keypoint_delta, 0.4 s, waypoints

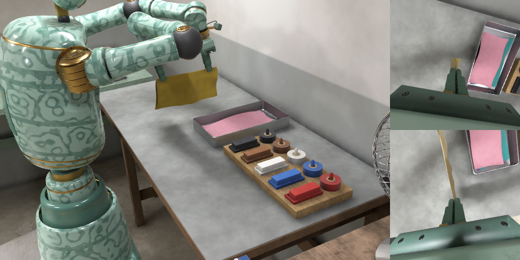R -157 495 1415, 23 97 10, 41 0 -91, 2. L 14 497 1491, 16 98 7, 41 0 -91, 2. Base. Camera 689, -3 45 89, 100 8 0

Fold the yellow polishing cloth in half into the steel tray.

R494498497503500497499500505 L494498497499499506503499498 B541423501
